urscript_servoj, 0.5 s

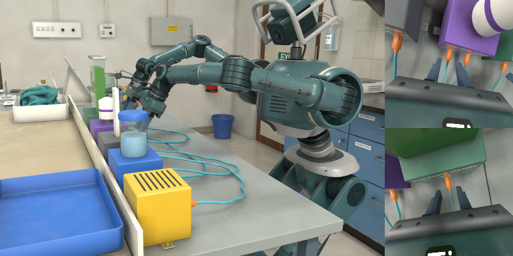R joints -38 123 28 97 -78 51 -152, 538 -394 88, 43 -1 -90, -1 -100 1, 35. L joints 104 -8 -100 68 -95 68 -98, 537 -152 88, 43 -18 -88, 0 -98 20, 35. Torso joints 248. Base. Camera 823 1032 393, -36 -90 -24, -93 37 1
servoj([-0.6560, 2.1495, 0.4836, 1.6969, -1.3606, 0.8824, -2.6497]) # right
rq_move(173) # right
servoj([1.8222, -0.1340, -1.7491, 1.1900, -1.6589, 1.1792, -1.7097]) # left
rq_move(173) # left
set_torso([0.248])
set_base([0.000, 0.000, 0.0000])

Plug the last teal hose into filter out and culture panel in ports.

servoj([-0.2825, 1.9813, 0.4468, 1.8837, -1.3608, 1.1893, -2.6339]) # right
servoj([2.0089, -0.0572, -1.6476, 1.4325, -1.5563, 1.3060, -1.5633]) # left
set_base([0.000, 0.000, 0.0002])
